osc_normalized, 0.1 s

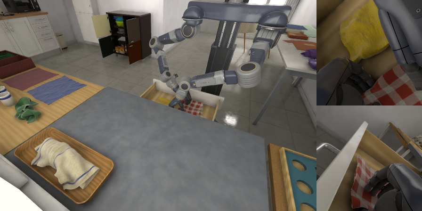R 236 -131 705, 0 28 -96, 7 96 28, 30, tips 15 24 125, 21 69 126, 4 69 125, -13 70 121, -27 72 109. L 374 -132 706, -1 40 -91, -8 91 40, 30, tips 15 -24 125, 21 -70 126, 4 -69 126, -13 -70 122, -27 -72 109. Base. Camera 1081 73 1364, -69 -35 -64, -46 89 1

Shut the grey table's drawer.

[0.001, -0.009, 0.011, 0.000, 0.000, 0.000, 0.37, 0.000, 0.000, 0.000, 0.000, 0.000, 0.000, 0.000, 0.000, 0.000, 0.000, 0.000, 0.000, 0.000, 0.000, 0.000, 0.001, -0.009, 0.010, 0.000, 0.000, 0.000, 0.38, 0.000, 0.000, 0.000, 0.000, 0.000, 0.000, 0.000, 0.000, 0.000, 0.000, 0.000, 0.000, 0.000, 0.000, 0.000, 0.000, 0.000, 0.000]
